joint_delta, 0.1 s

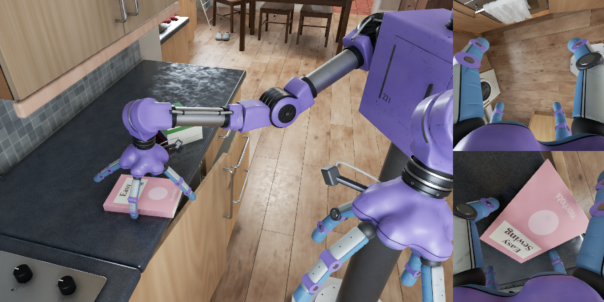R joints 58 -11 44 31 -118 -22, 790 -145 26, 12 -4 -99, 36 93 0, 159, tips 0 -89 179, 146 0 158, 0 89 179, -146 0 158. L joints 10 116 131 -105 85 -67, 461 412 273, 30 11 -95, 14 -99 -7, 195, tips 0 110 179, 110 0 179, 0 -110 179, -110 0 179. Camera 730 654 740, -19 -78 -59, -97 23 0

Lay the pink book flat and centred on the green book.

R496500496493512493500t500500500i500500500m500500500 L500499500500501500500
